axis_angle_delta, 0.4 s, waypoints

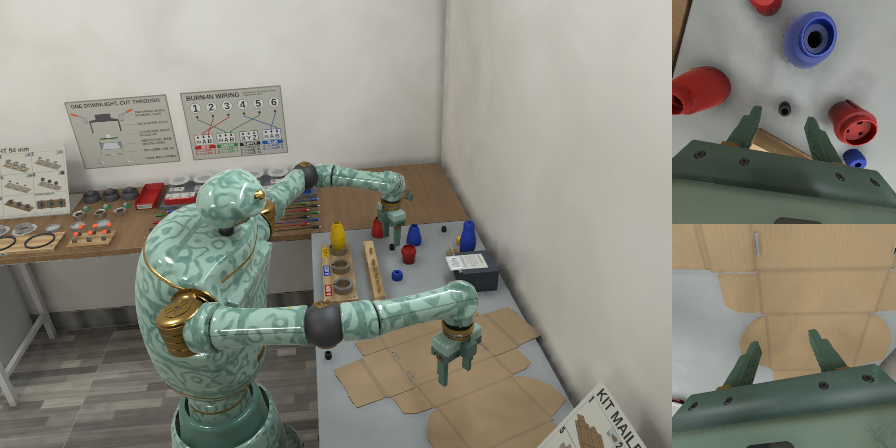R 681 -116 109, 0 0 -100, 68 73 0, 66. L 457 558 47, -1 -1 -100, 61 -79 0, 60. Base. Camera 658 -1069 1045, -20 84 -49, 98 20 -6

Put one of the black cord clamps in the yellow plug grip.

right position: 0.0 0.0 0.1
left position: 0.1 0.1 -0.7; rotation: 0.37 -0.93 -0.05 0.7; gripper: 3.3
base: 0.0 0.0 0.0
